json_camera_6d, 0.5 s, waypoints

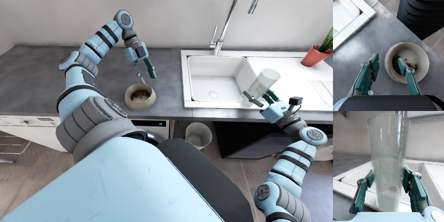R 385 -86 510, -33 -76 57, 95 -27 18, 63. L -93 -163 571, 31 77 55, -73 57 -38, 50. Camera 1375, 0 -55 -83
{"right": {"position": [0.385, -0.086, 0.510], "rotation": [-0.016, -0.597, -0.802, 0.945, -0.270, 0.182], "gripper": 0.063}, "left": {"position": [-0.093, -0.163, 0.571], "rotation": [0.611, 0.281, -0.740, -0.727, 0.570, -0.384], "gripper": 0.050}}

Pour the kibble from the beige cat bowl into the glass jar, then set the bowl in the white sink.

{"right": {"position": [0.386, -0.086, 0.509], "rotation": [-0.016, -0.596, -0.803, 0.946, -0.269, 0.181], "gripper": 0.053}, "left": {"position": [-0.094, -0.146, 0.598], "rotation": [0.610, 0.294, -0.736, -0.732, 0.566, -0.380], "gripper": 0.050}}
